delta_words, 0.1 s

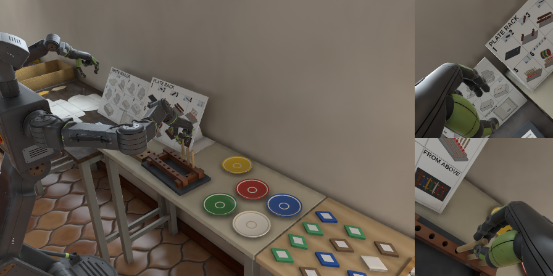R -137 837 1462, -1 100 1, 77 0 64, 4, tips 15 36 124, 24 54 125, 7 56 126, -10 42 60, -22 40 54. L -609 651 1844, 16 98 8, -86 18 -48, 44, tips 15 -17 124, 24 -76 126, 6 -76 125, -10 -40 66, -22 -39 59. Base. Camera 998, -2 49 87, 100 3 0

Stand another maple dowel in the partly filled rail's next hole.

R right 1 down 8 away 1 close 4t499504499i500499499m500496498r500500500l500500500 L right 0 open 1t500500500i500500499m500500500r500500500l501500500 B500500500
